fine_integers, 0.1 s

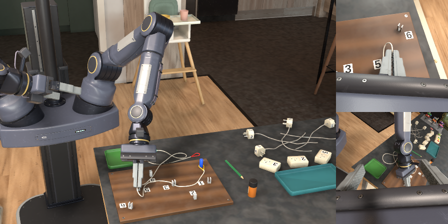R 465 -19 321, -22 87 -45, 81 42 41, 110. L 607 149 44, 64 -28 -72, -40 -92 0, 2. Camera 1646 -183 849, -82 34 -45, 38 92 1
46484,-1897,32081,-9138,-20331,-10826,11000,60729,14862,4397,27187,-5609,10970,226

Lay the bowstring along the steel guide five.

46476,-1887,32085,-9132,-20337,-10835,11000,61237,14700,3859,27184,-5612,10980,600
